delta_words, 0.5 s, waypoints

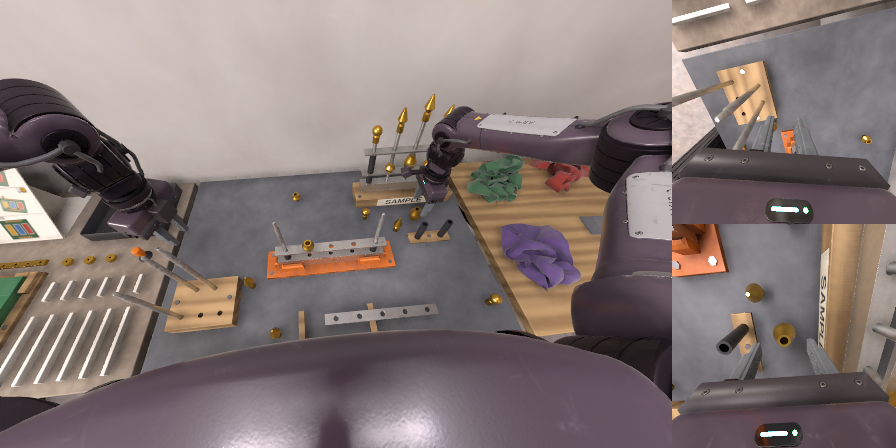R 281 582 463, 0 100 0, -10 0 99, 65. L -362 438 262, 0 100 0, 19 0 98, 27. Base. Camera 1520, 0 83 55, 100 0 0

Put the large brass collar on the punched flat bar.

R left 4 down 40 tipaway 0 L right 0 tipaway 0 B500500500
